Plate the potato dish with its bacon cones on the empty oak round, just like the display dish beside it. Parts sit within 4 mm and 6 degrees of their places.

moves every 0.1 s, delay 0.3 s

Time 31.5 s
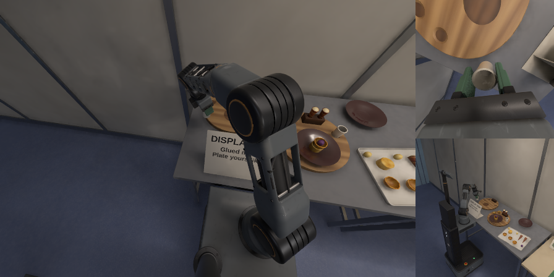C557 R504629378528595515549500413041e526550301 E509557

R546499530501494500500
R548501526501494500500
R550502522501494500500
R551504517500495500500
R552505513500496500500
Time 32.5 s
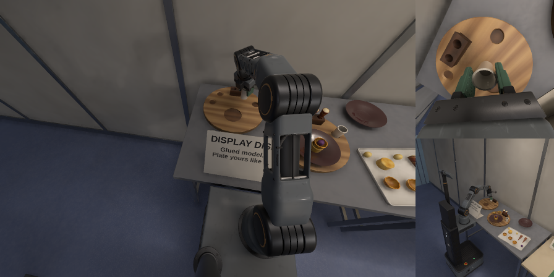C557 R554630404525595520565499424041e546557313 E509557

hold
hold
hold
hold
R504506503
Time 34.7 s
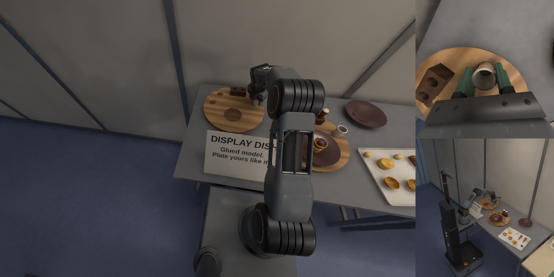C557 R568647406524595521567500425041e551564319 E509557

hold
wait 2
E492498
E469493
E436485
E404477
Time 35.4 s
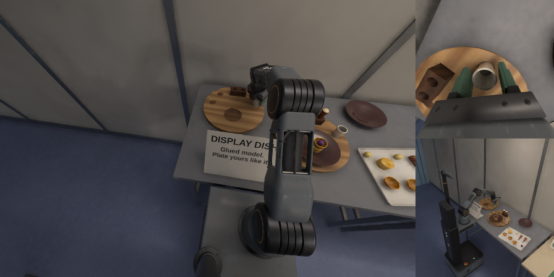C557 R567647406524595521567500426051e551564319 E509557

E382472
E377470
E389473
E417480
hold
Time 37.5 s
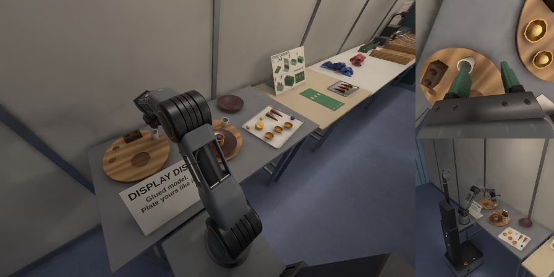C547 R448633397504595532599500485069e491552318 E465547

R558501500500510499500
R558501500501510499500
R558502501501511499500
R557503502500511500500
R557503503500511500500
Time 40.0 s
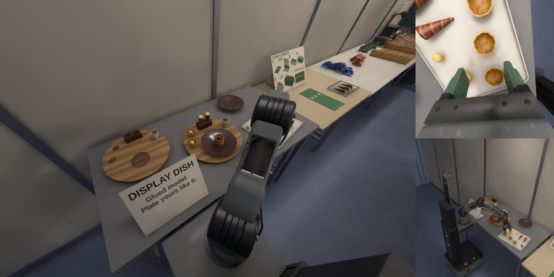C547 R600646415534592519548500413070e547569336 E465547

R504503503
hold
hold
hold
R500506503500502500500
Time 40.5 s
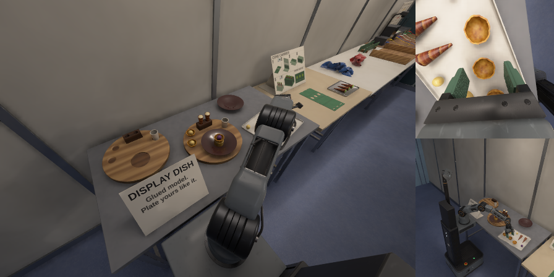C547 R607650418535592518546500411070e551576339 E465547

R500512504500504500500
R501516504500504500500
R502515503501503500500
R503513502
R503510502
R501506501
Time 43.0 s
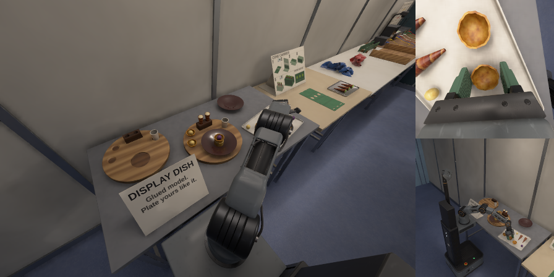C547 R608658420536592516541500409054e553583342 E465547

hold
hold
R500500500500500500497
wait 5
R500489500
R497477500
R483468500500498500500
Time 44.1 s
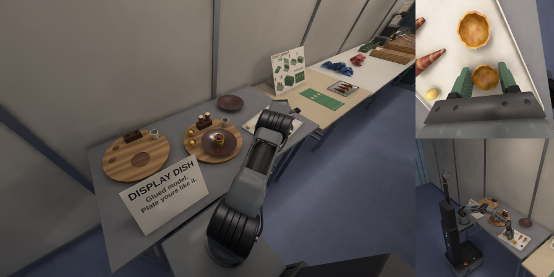C547 R608658420536592516541500409052e553583342 E465547

R467469499500495500500
R454475498500494500500
R448483495499493500500
R445488493499492500500
R444490492500491500500
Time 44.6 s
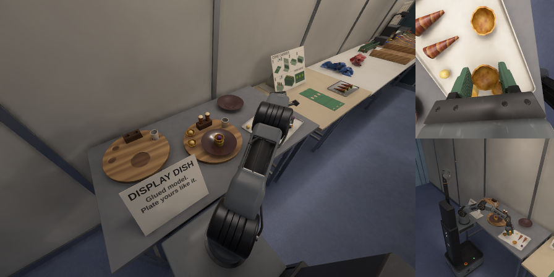C547 R596645420535592519546501411052e545570338 E465547

R444492492500491500500
R444493492499491501500
R444494491499490501500
R444495490500489500500
R444496490500488500500
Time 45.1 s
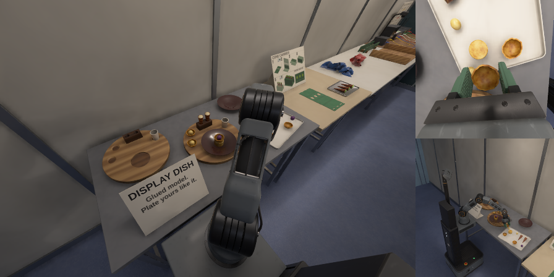C547 R566639415532592524560500420052e532556330 E465547

R443496490499488501500
R443497490500488501500
R444497489500488500500
R444497488500487500500
R444498488499487501500
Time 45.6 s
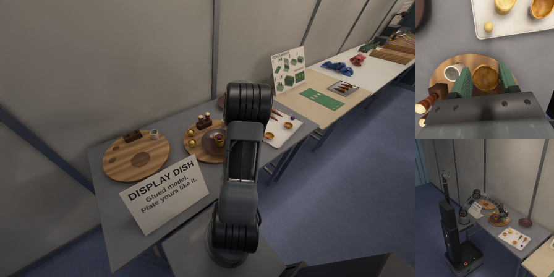C547 R536637410526592530576500435052e520549322 E465547

R444498487499487501500
R444498487500487500500
R444499486500487500500
R444499486500487501500
R444499486500486501500
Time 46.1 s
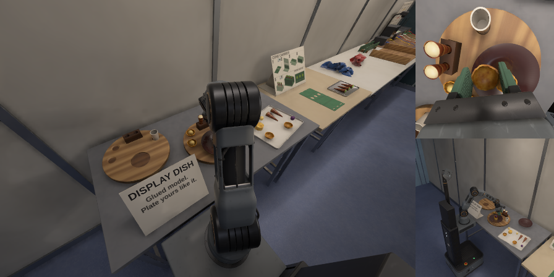C547 R506635403519592535589500454052e511545315 E465547

R444500485499486500500
R444500484499487500500
R444500484500487501500
R445500483500487501500
R445501483500487501500
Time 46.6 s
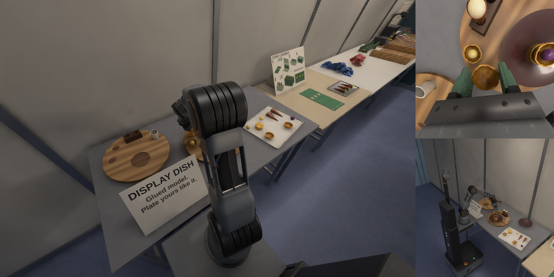C547 R477635395510592538597499478052e503544311 E465547

R444501483500487500500
R444501482499488500500
R445501482499488501500
R446502481500488501500
R446502481500489500500
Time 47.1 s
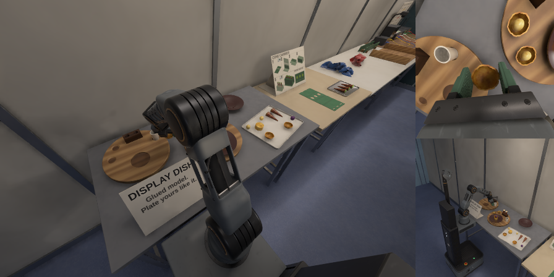C547 R447635385500592539600499501052e493546310 E465547

R446502480500489500500
R447503480500490501500
R447503479500490501500
R447503478500491500500
R447504478500491500500
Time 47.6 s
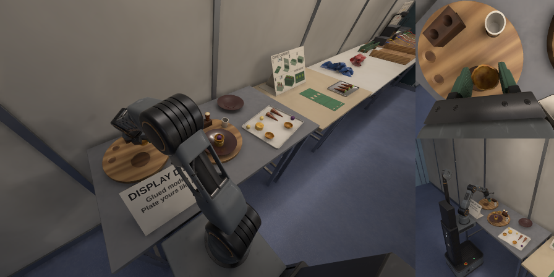C547 R418636374492592538598499521052e481552309 E465547

R449506478500492501500
R452507478500493501500
R462508481500495501500
R474509486500497500500
R487506493
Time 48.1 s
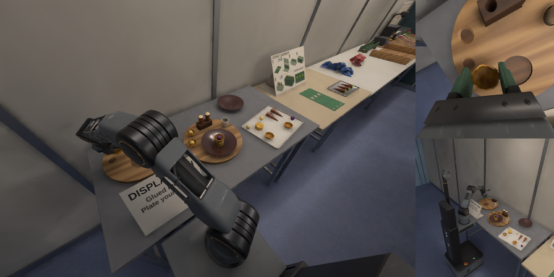C547 R390639362486592537593499536052e467562307 E465547

hold
hold
hold
hold
R499506506
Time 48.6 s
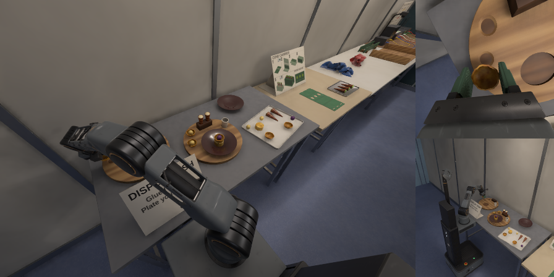C547 R383641359486592537592499538052e462566306 E465547

R497513511499500501500
R495521513
R495522511
R497519507
R499514503
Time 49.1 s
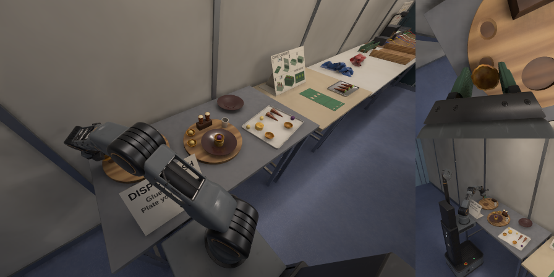C547 R382647362485592536592500538052e460570309 E465547

R500510501
R500508500
R501505500
R501502500
hold
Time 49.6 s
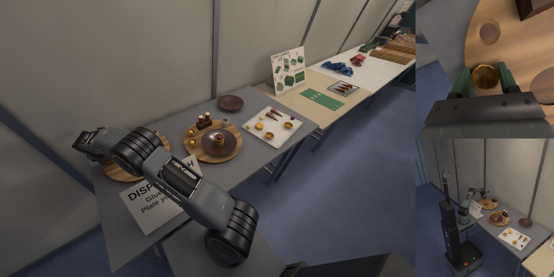C547 R381654364485592536592501538052e458575311 E465547

hold
R500500500500500500509
hold
hold
hold
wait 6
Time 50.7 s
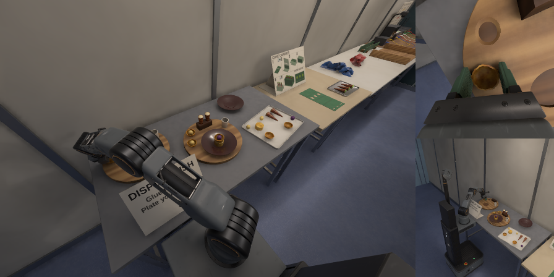C547 R381655364485592536592500538061e458575311 E465547

R500489499
R503477498
R512467499500501500500
R523464501500503500509
R537470505500505500500
R548480508500507500500
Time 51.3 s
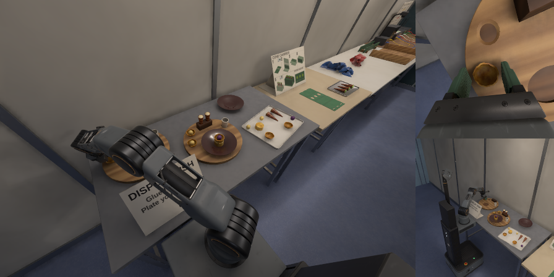C547 R382648364485592536592501538061e461570310 E465547

R553487511500508500500
R554490512500508499500
R554492511500509499500
R554494511499510499500
R555495512499511500500
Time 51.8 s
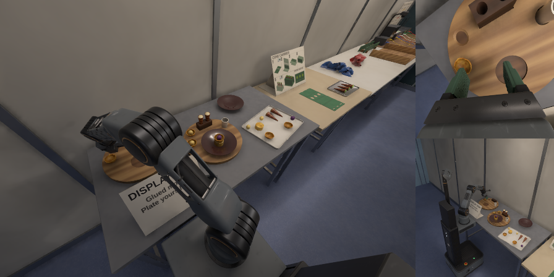C547 R405636367488592538596501528070e477554307 E465547

R556496512500511500500
R555497512500512499500
R555498511500512499500
R555498512500512499500
R556498512500513499500
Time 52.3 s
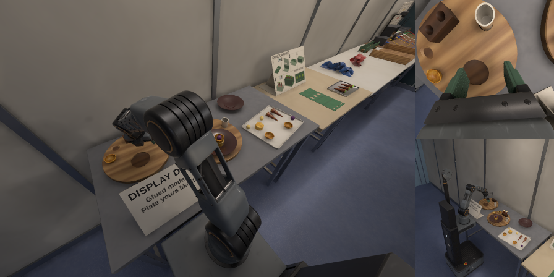C547 R434633373495592539600501510070e492545304 E465547

R555499512499513500500
R555500512499513500500
R556501512500513499500
R555502512500514499500
R555502512500514499500
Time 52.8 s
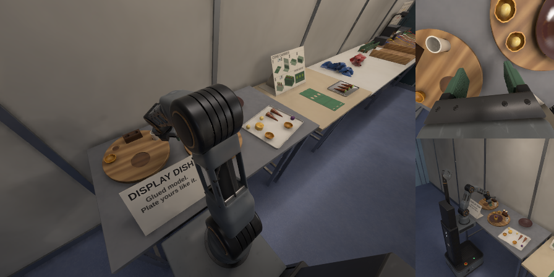C547 R463632379504593538599501487070e503541302 E465547

R555502512500513499500
R555503512500513500500
R555503512500514500500
R556504512500514499500
R555504512500513499500
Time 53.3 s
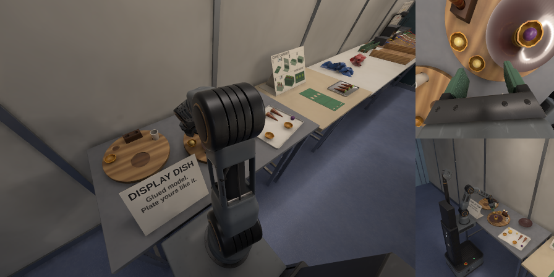C547 R493633386514593535593500463070e511540302 E465547

R555505512500512500500
R555505512500512500500
R555506512500512499500
R555507512500512499500
R555508512500512499500
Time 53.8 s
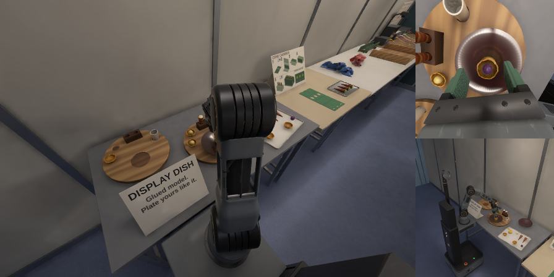C547 R522635392521593531582501442070e517541308 E465547

R555508512500511500500
R554508512500510500500
R554509512500510500500
R554511512500510499500
R554512512500509499500
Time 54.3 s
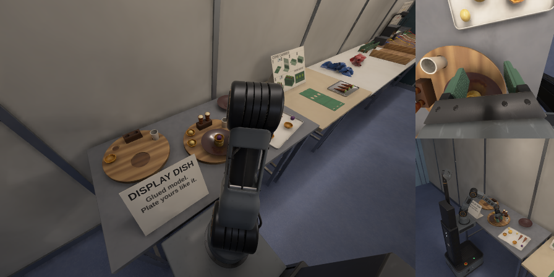C547 R551639398527593525568500426070e526546317 E465547

R553514512500508499500
R549515511500507500500
R538516509500505500500
R526514506501503499500
R513509503
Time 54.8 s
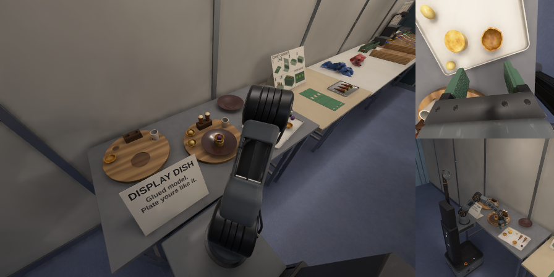C547 R579645404531593520554500416070e538556328 E465547

R504504502
R501500501500500500500
hold
R500500500
hold
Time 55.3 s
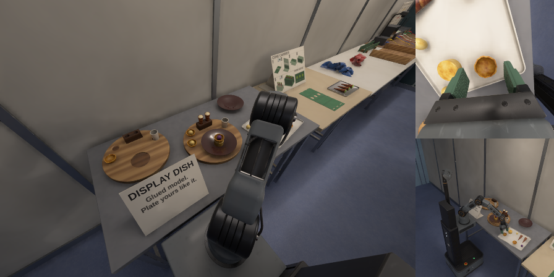C547 R589650406532593519551500414070e542560331 E465547

hold
R501506501
R503512502
R504515502500499500500
R504515501
R503513501
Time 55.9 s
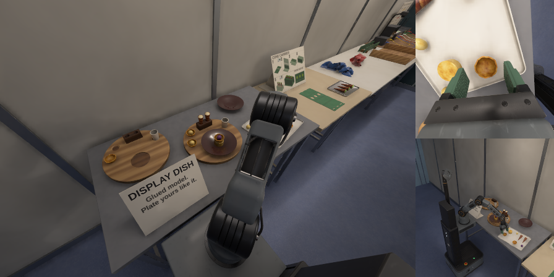C547 R589652406532593519551500414070e543562332 E465547

R503511501
R502505501
hold
hold
hold
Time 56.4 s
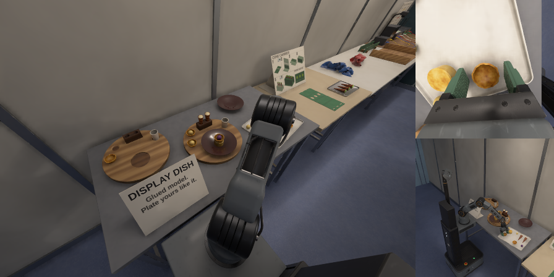C547 R591659407531593519552500415070e545565334 E465547

hold
R500500500500500500484
hold
hold
hold
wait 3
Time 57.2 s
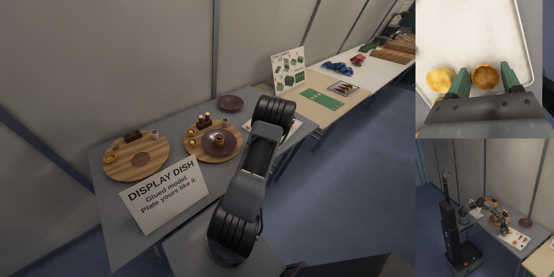C547 R591659407531593519552500415054e545565334 E465547

hold
hold
R500500500500500500497
hold
R500500500500500500497
R500500500500500500497
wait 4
R499489500
R497477500
R485469502500498500500
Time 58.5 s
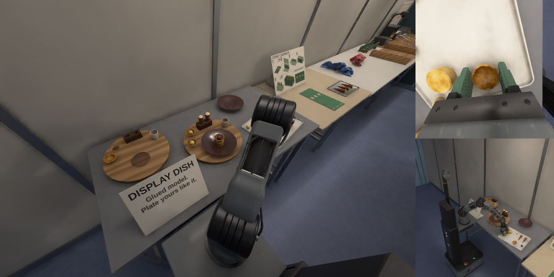C547 R591659407531593519552500415052e545565334 E465547

R471469504500496500500
R458475504500494500500
R450482503500492500500
R447487502500491500500
R446490501500491500500
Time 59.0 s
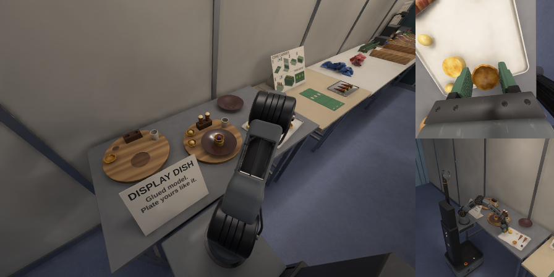C547 R582646408531593521555500417052e538557329 E465547

R445492500500491500500
R445493499499490500500
R445494499499489501500
R444495499500488501500
R444496498500488501500
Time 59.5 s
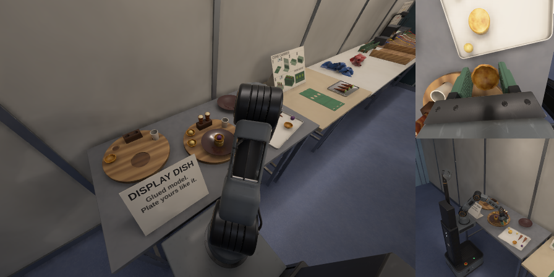C547 R554640409528593526568500427052e525550324 E465547

R444496497500488500500
R445497497500487500500
R445497496500487500500
R445498496499487501500
R444498495500486501500
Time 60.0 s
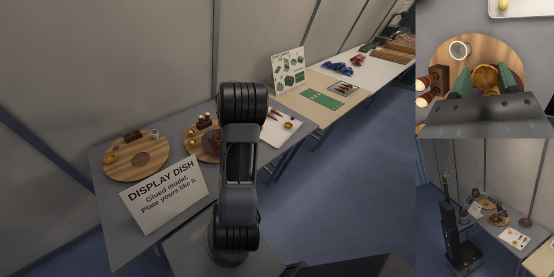C547 R524637407521593531583500444052e516547319 E465547

R444498495500486501500
R445498494500486500500
R445499494500486500500
R445499493500486500500
R445499492500486501500
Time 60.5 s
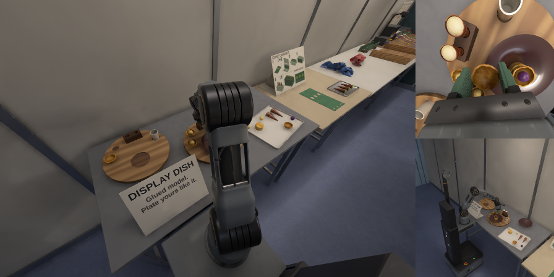C547 R494636405513593535594500466052e507547317 E465547

R445500492500486501500
R445500492500487501500
R445500491500487500500
R445501490500487500500
R445501490500487501500
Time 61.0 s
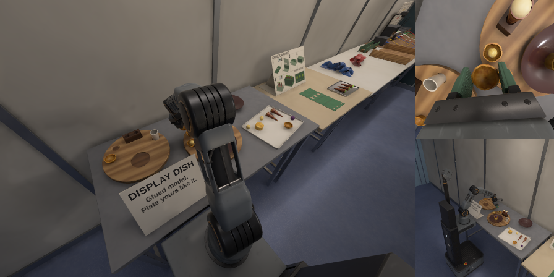C547 R464635400504593537600500491052e497549317 E465547

R446501489500487501500
R446501488500488500500
R446502488500488500500
R446502488500489501500
R447502487500489501500
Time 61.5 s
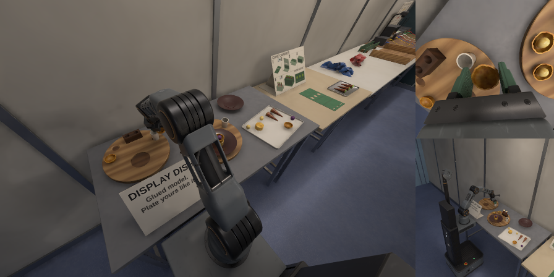C547 R435636395495593537599499515052e485554318 E465547

R446503486500490500500
R447504486500491500500
R447505485500491501500
R449505485500492501500
R452507485500493500500
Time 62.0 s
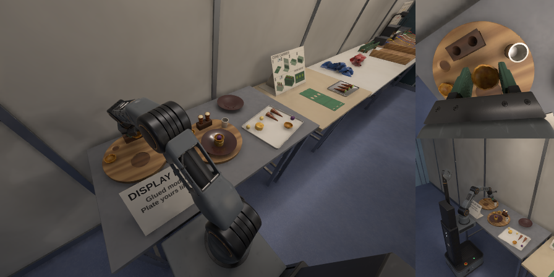C547 R406637387488593535594499534052e471565318 E465547

R462509486500494500500
R474509489500496501500
R487505494
hold
hold
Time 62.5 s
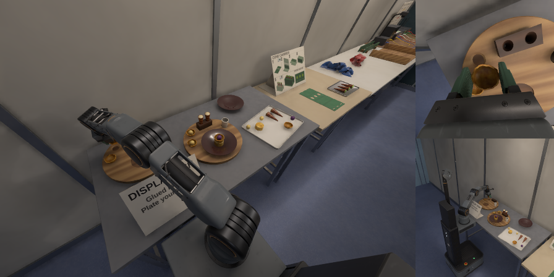C547 R382641380484593533589499546052e459579318 E465547

R501500501
hold
hold
hold
R498506505
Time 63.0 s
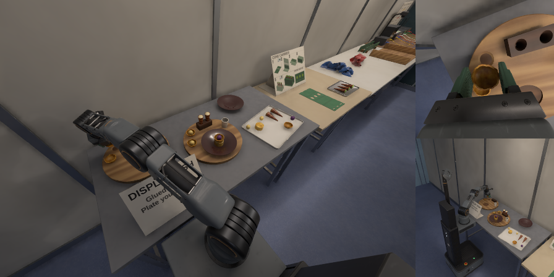C547 R380642379483593533588500547052e459580318 E465547

R496513510
R495521511
R495522509500500499500
R497519506
R498514504
R500510501
